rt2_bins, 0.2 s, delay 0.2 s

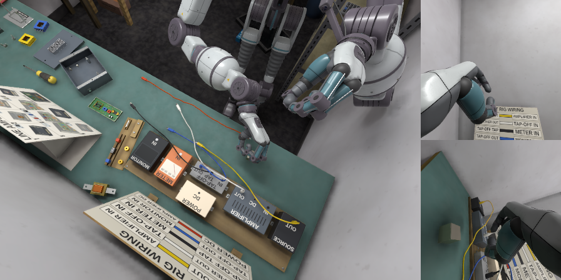R 682 66 908, 73 -9 -68, 47 79 40, 6, tips 24 39 133, 26 77 136, 9 54 93. L 688 70 1311, 68 -51 -52, -69 -21 -70, 5, tips 24 -40 133, 27 -77 135, 8 -54 93. Base. Camera 908 -16 1650, -32 -9 -94, -33 94 3

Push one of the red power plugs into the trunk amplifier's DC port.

0 120 124 128 147 146 116 242 128 128 128 128 128 128 128 128 128 128 128 128 128 128 128 244 128 128 128 128 128 128 128 128 128 128 128 128
